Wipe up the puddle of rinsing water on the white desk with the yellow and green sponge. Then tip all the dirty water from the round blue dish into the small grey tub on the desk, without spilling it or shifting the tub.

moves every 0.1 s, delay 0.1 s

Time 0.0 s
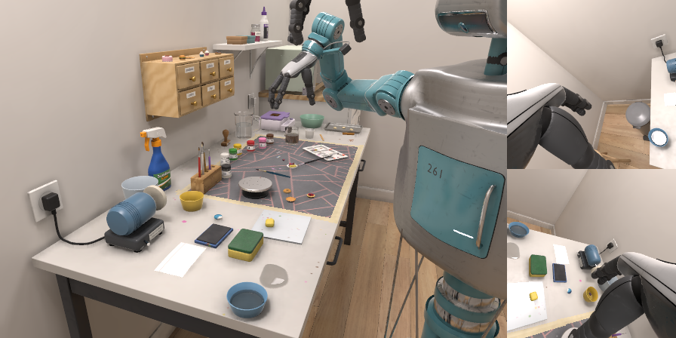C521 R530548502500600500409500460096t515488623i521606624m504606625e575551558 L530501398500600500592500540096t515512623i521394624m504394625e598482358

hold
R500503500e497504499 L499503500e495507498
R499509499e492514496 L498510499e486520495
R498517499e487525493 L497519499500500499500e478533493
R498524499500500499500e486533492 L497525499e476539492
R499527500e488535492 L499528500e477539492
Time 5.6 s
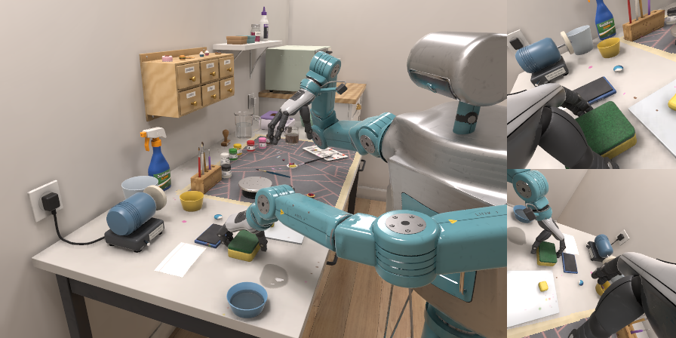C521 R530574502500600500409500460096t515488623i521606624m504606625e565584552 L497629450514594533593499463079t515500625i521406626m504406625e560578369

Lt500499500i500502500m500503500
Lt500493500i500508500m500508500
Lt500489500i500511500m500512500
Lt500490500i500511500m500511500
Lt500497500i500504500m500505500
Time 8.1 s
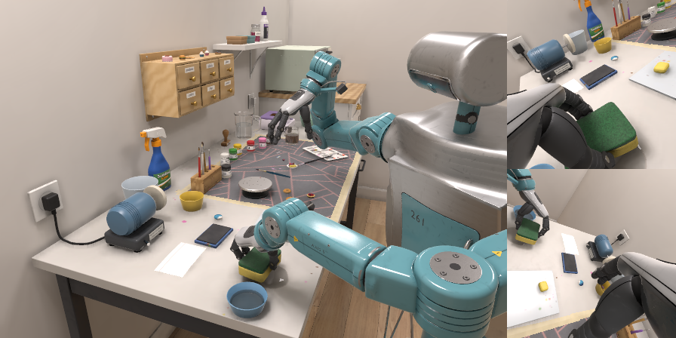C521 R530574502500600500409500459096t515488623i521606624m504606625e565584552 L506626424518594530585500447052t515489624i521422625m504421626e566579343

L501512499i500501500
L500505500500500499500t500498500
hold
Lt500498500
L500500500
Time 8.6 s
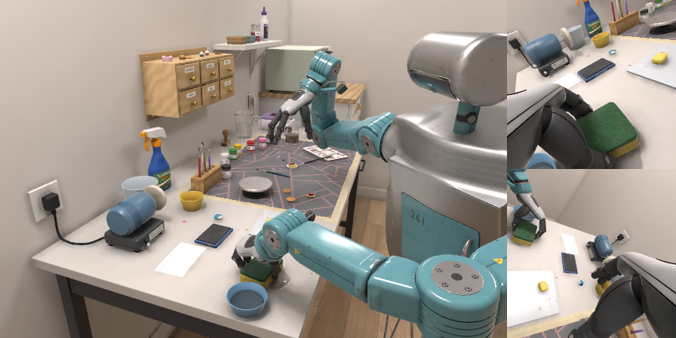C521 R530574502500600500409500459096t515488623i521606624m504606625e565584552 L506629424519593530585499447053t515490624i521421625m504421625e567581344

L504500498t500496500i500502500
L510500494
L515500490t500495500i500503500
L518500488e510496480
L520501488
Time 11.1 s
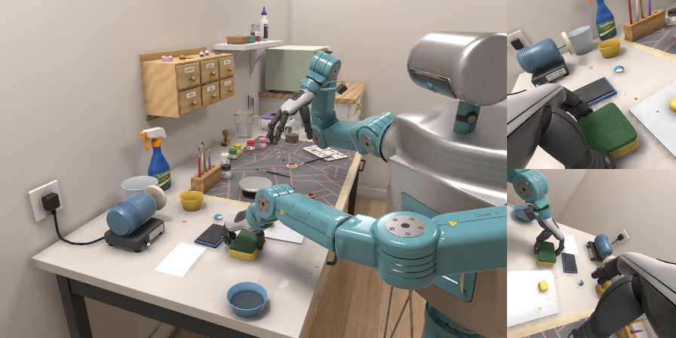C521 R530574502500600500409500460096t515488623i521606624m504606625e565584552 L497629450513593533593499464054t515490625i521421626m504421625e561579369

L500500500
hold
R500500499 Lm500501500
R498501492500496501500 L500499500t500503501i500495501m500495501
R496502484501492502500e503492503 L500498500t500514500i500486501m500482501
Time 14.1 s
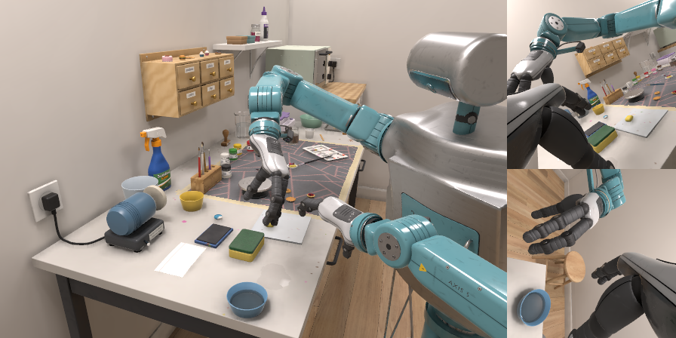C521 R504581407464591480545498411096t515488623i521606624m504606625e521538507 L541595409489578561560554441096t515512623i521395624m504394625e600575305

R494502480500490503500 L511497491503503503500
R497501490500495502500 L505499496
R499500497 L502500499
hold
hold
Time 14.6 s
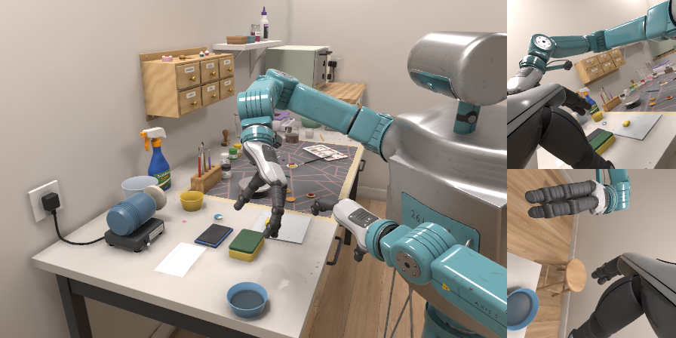C521 R502582401464590477554500416096t515488623i521606624m504606625e518539501 L544594407488576563557557441096t515512623i521395624m504394625e605576303

hold
hold
R500501500
R499505500e499503500 L500505500e499515501
R499513500e498507500 L499513500e498533501
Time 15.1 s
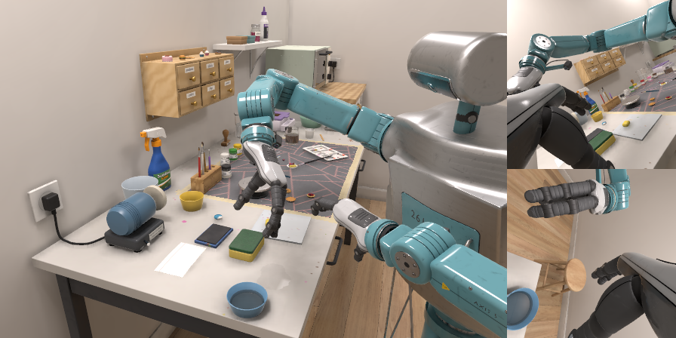C521 R502583401463590477553500415096t515488623i521606624m504606625e518539501 L544594407488577563557557441096t515512623i521395624m504394625e604578303

R498522499e496513500 L499521499500500499500e496545501
R498527499500500499500e494517500 L499526499e496548501
R499529500e494518500 L499529499e496547501
R500525500e494518500 L499525500e495541500
R500523500e494518500 L500522500e494537500
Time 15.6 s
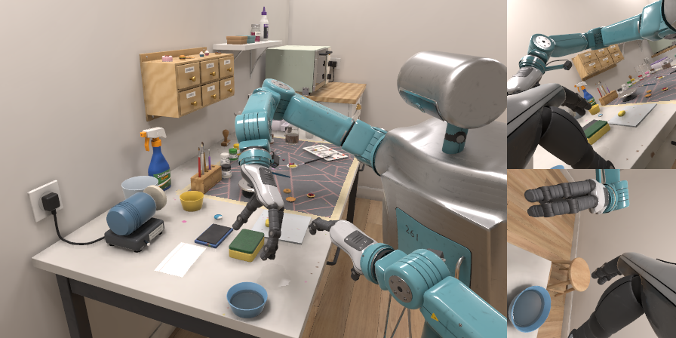C521 R501596401464591477553499415096t515488623i521606624m504606625e516548501 L544608406489577563558557441096t515512623i521395624m504394625e602601304

R500520500e494518500 L500521500e494534499
R500520500e494518501 L501521500e494534500
R501520500e494517501 L500520500e493533500
R501520501e495517501 L501520501e493534501
R501518501e496516501 L501519501e493534501
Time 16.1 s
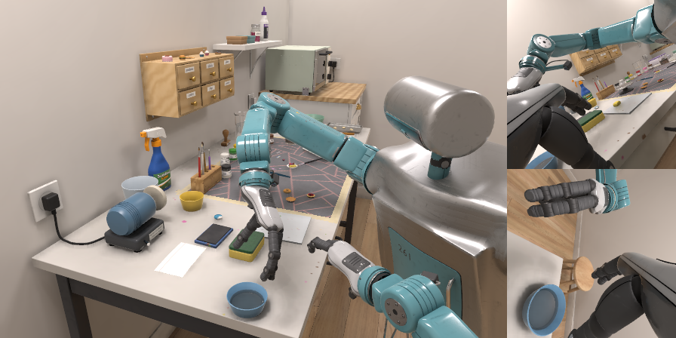C521 R502607401464590477553499415096t515488623i521606624m504606625e513557501 L544618407489577563558557441096t515512623i521395624m504394625e599619304

R501513501500500501500e497514501 L501514501e491532501
R502505500 L501506500500500501500e492523502
Le496511502
R501498500
hold
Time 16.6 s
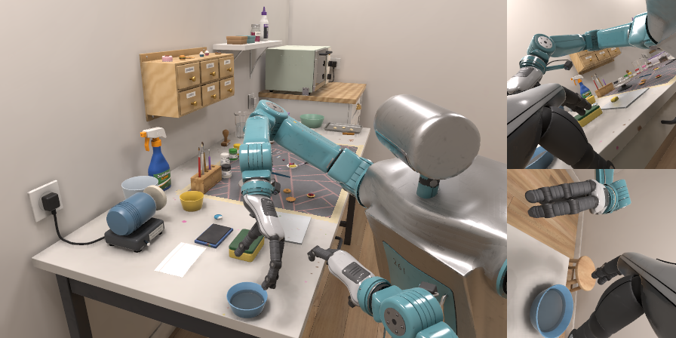C521 R502609401463590477553500415096t515488623i521606624m504606625e512561502 L545622407488577563557557441096t515512623i521395624m504394625e596629305

hold
L500501500
R499503500
R497510499
R495519497
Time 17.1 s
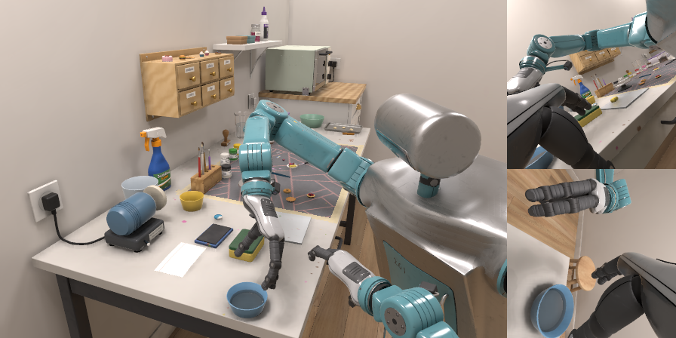C521 R502611401464590477553500415096t515488623i521606624m504606625e511561502 L545622407488577563557557441096t515512623i521395624m504394625e596629305

R493527496
R492530496
R494528497
R497524498
R499519499
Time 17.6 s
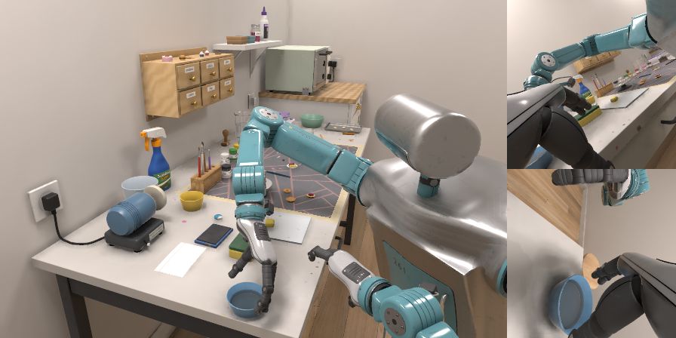C521 R499625399464590477553500415096t515488623i521606624m504606625e508566499 L545622407488577563557557441096t515512623i521395624m504394625e596629305

R499514499
R499507499
R500503500
hold
hold
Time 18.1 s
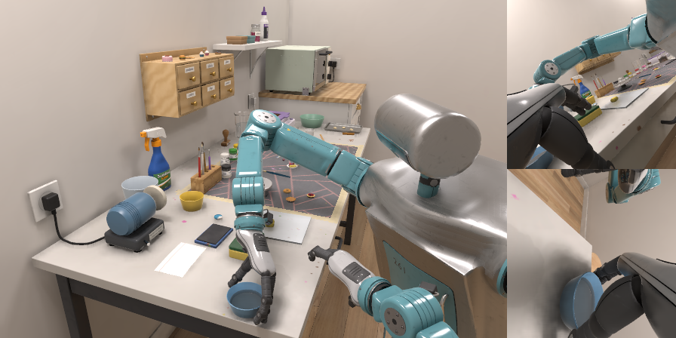C521 R498629399463590477553500415096t515488623i521606624m504606625e508567498 L545622407488577563557557441096t515512623i521395624m504394625e596629305

R499490500
R500479500500499500500
R501468501499498501500
R502466502499496502500
R501483502498494503500
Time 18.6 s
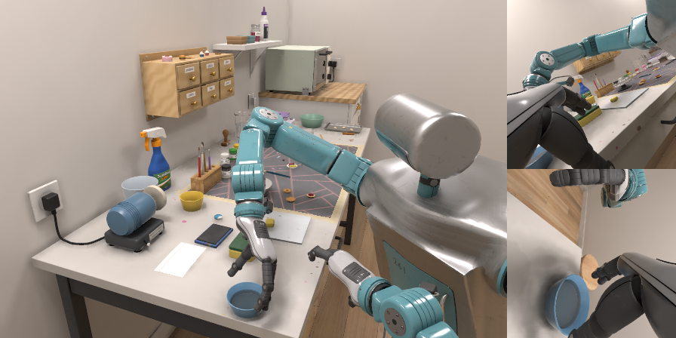C521 R499618399463589475556500417096t515488623i521606624m504606625e509565500 L545622407488577563557557441096t515512623i521395624m504394625e596629305

R500506501498493503500
R499522500499495502500
R499526499
R499524499
R499519499
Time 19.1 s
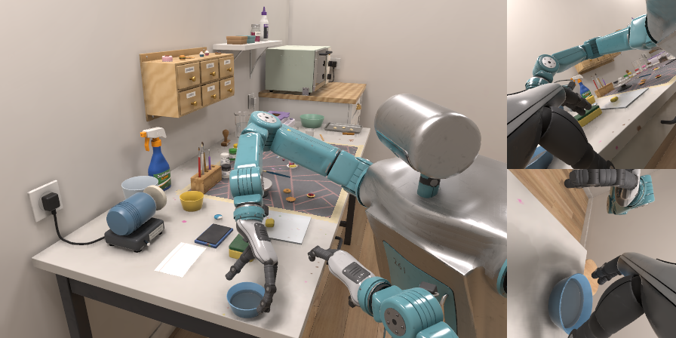C521 R498626399462588471561500421096t515488623i521606624m504606625e507569500 L545622407488577563557557441096t515512623i521395624m504394625e596629305

R499511499
hold
hold
hold
R500492500
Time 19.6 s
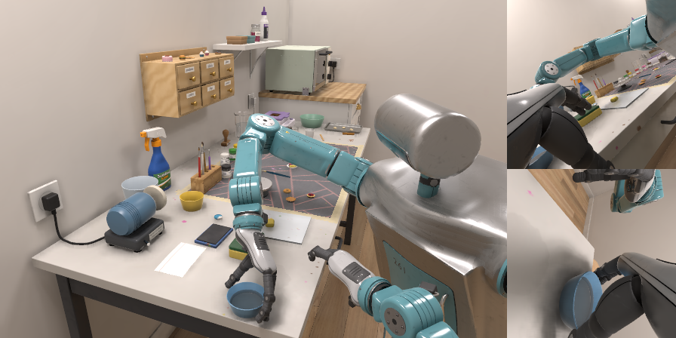C521 R498628399462588471561500421096t515488623i521606624m504606625e507570500 L545622407488577563557557441096t515512623i521395624m504394625e596629305

R500482500
R501471501
R501468501
R502484502
R501506501
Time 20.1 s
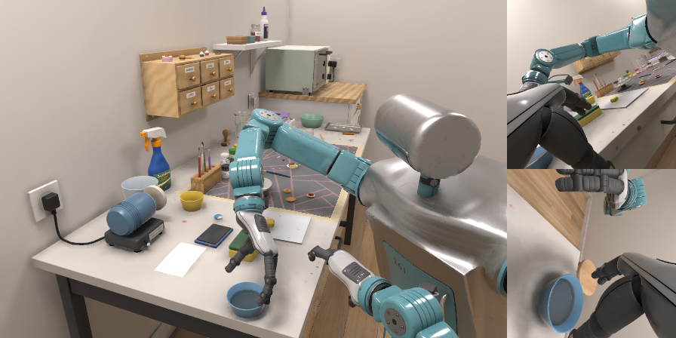C521 R499617399462588471561500421096t515488623i521606624m504606625e509567501 L545622407488577563557557441096t515512623i521395624m504394625e596629305

R500521500
R499525499
R499522499
R499517499
R500510499
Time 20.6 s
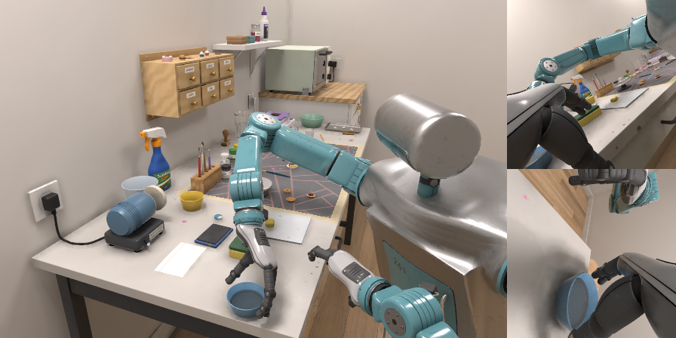C521 R498628399462588471561500421096t515488623i521606624m504606625e507570500 L544622407488577563557557441096t515512623i521395624m504394625e596629305

R500504500
hold
hold
Rt500505501i500495501m500494500
Rt500511501i500489501m500489500
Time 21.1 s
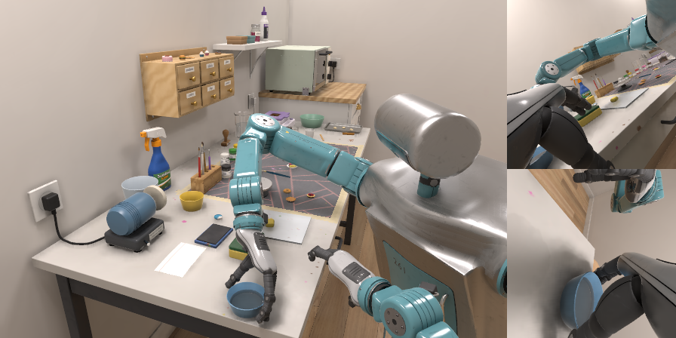C521 R498629399462588471561500421096t515489623i521604625m504605625e507570500 L544622407488577563557557441096t515512623i521395624m504394625e596629305

Rt500511501i500488501m500488500
Rt500512500i500488500m500488500
Rt500512500i500488500m500488500
Rt500505500i500499500m500497500
Ri500500501m500502500
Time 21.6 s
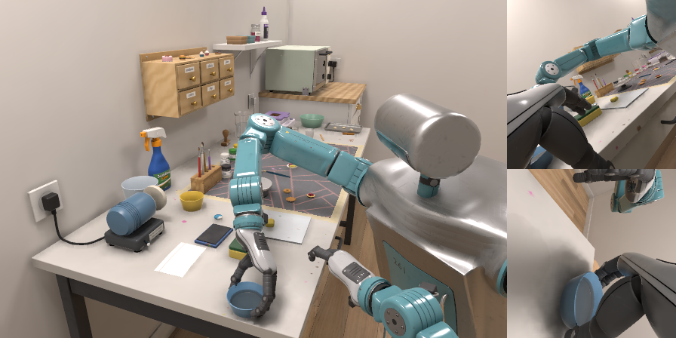C521 R498629399462588471561500421071t515503624i521589625m504589625e507570500 L544622407488577563557557441096t515512623i521395624m504394625e596629305

Rt500503501i500500501
R500497500t500506501i500494500m500498500
R500491500t500505500
R500487500
R500486500t500506500i500496500
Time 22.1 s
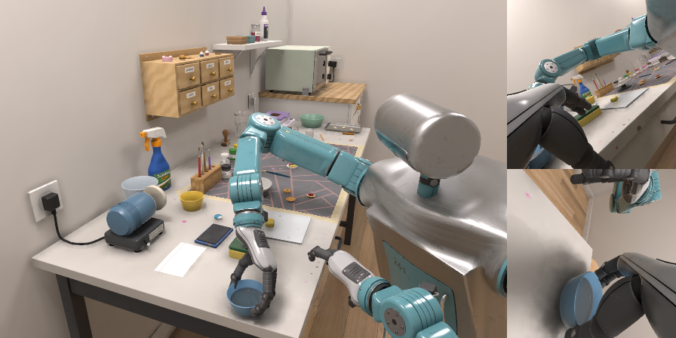C521 R498626399462588471561500421071t515504624i521589625m504590625e507569500 L545622407488577563557557441096t515512623i521395624m504394625e596629305

R500490500
hold
R500499500
hold
hold
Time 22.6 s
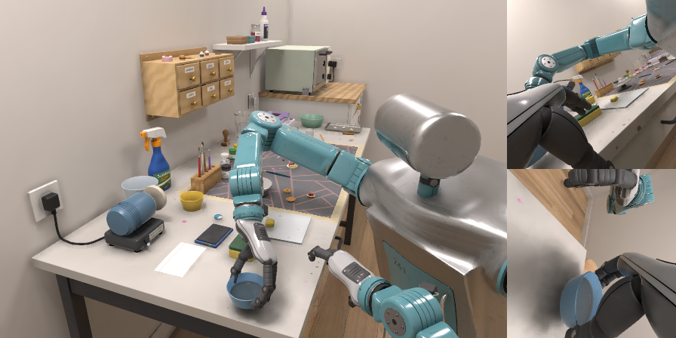C521 R498623399462588471561500421070t515504624i521589625m504590625e508568500 L544622407488577563557557441096t515512623i521395624m504394625e596629305

hold
hold
hold
R500493500500502500500
R500485500500504499500
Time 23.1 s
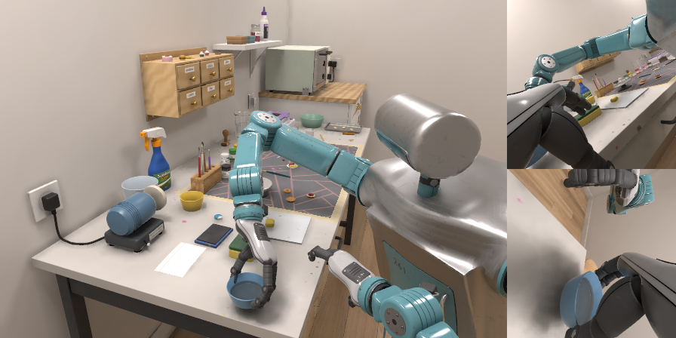C521 R498622399462588471561500420070t515504624i522590625m504590625e508568500 L544622407488577563557557441096t515512623i521395624m504394625e596629305

R501474499500507500500
R500466500500510500500
R496461504500513500500
R489462511499515499500
R479473522499517500500i499496501
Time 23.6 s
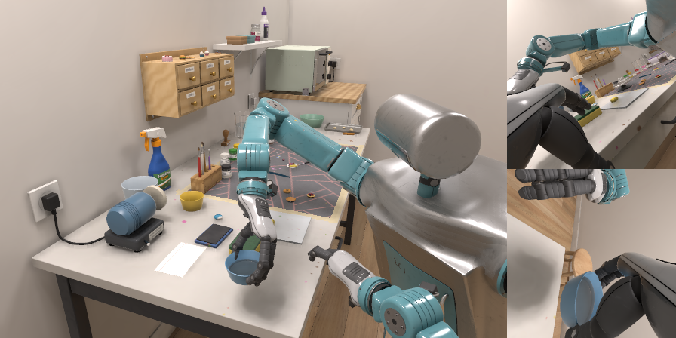C521 R496605401458588479544500410070t515504624i522590625m504590625e514558503 L545622407488577563557557441096t515512623i521395624m504394625e596629305

R471484532500519500500t501505501
R467491538500519500500
R465493539500519499500t501505500
R465494539500519500500
R465495539501519500500
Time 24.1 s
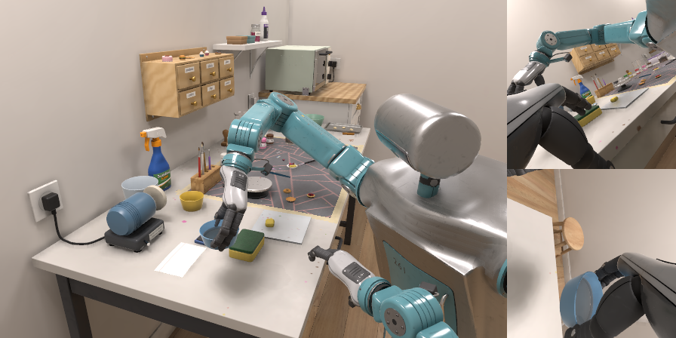C521 R480600421454588493512499401070t516504624i521590626m504589625e520558515 L544622407488577563557557441096t515512623i521395624m504394625e596629305

R464495540501519500500
R464495540500518500500
R464494539500518500500
R465494539501519500500
R464494539501519500500
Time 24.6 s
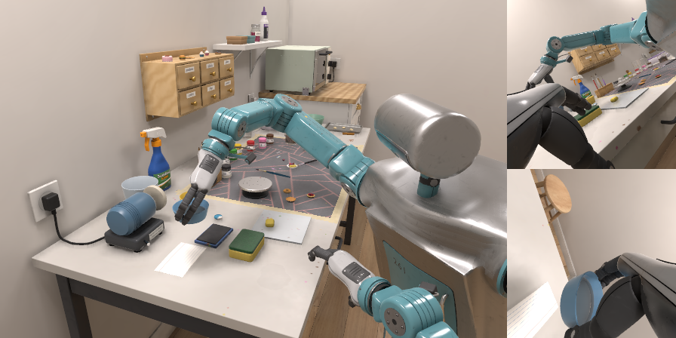C521 R461597442455589509479499402071t516503624i521590626m504589625e524560522 L544622407488577563557557441096t515512623i521395624m504394625e596629305

R464494539500519500500
R464494539500519500500
R464494539500519500500
R464494539501519500500
R464495539501519500500
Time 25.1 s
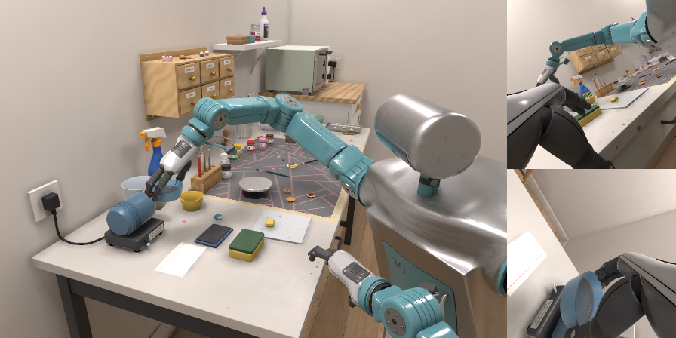C521 R443594463461589523447499415071t516503624i521590626m504589625e524560522 L544622407488577563557557441096t515512623i521395624m504394625e596629305

R464494539501518500500t499506501i500496500
R463494540500518500500
R463494539500519500500
R463495539500519501500
R464495539501519501500
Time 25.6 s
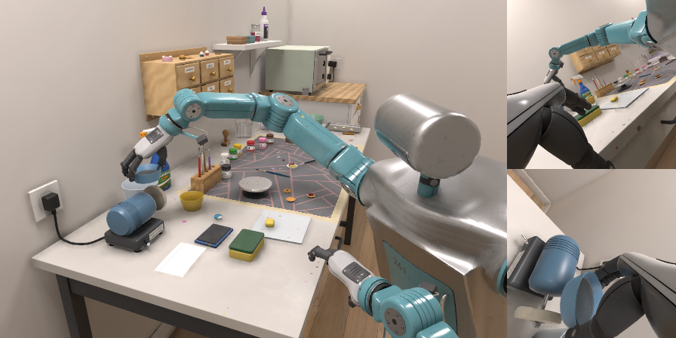C521 R424591484472589535422500437070t515504625i521590625m504589625e520559514 L544622407488577563557557441096t515512623i521395624m504394625e596629305

R464496539501519500500
R468503533501518500500
R475514525500517501500
R484524515500515501500
R492528506501513500500
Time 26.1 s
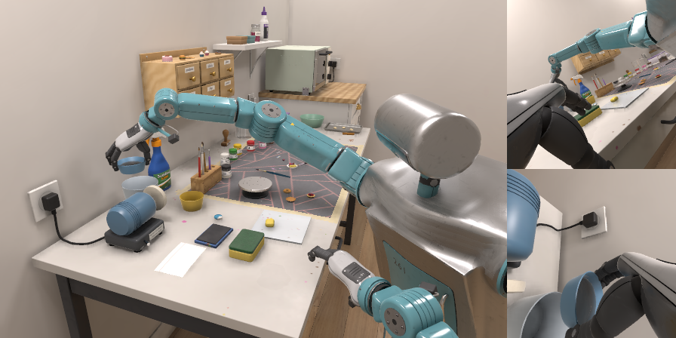C521 R411596500484590542407500464070t515504625i521590625m504589625e510563501 L544622407488577563557557441096t515512623i521395624m504394625e596629305

R497525501501509500500
R499518500500506501500
R500510500
hold
hold
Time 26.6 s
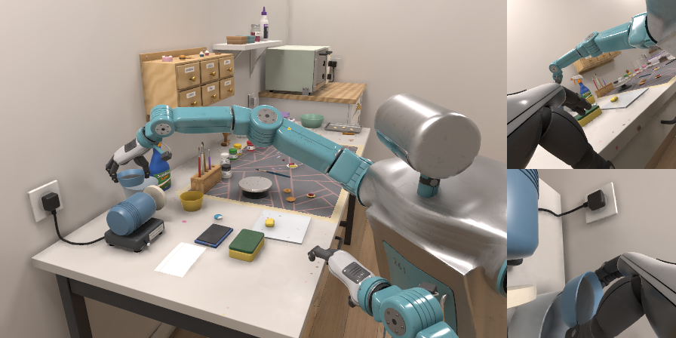C521 R410604501488589543403500474070t515504625i521590625m504589625e509565501 L544622407488577563557557441096t515512623i521395624m504394625e596629305

hold
hold
hold
hold
hold
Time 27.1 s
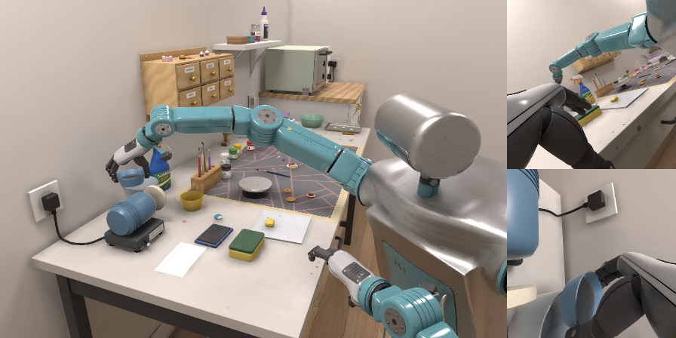C521 R410604501488589543404500474071t515504625i521590625m504589625e509565501 L544622407488577563557557441096t515512623i521395624m504394625e596629305

Rt501505500
hold
hold
R500499501498502500500
R499498502495504501500
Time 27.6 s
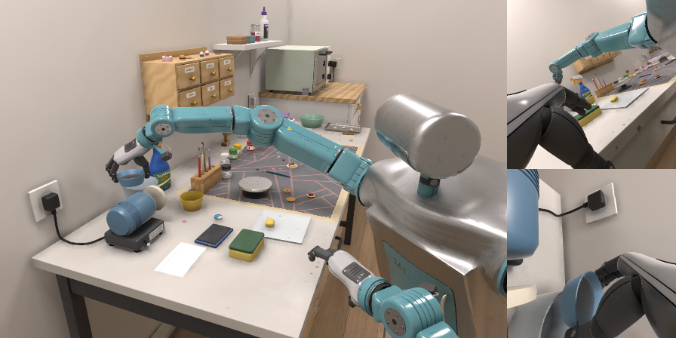C521 R410603501488590543403499475071t515503624i521590625m504589625e509565501 L544622407488577563557557441096t515512623i521395624m504394625e596629305

R498497502491506503500
R498498502488508504500
R498498502487509505500
R498498502488508505500
R499498503489508506500
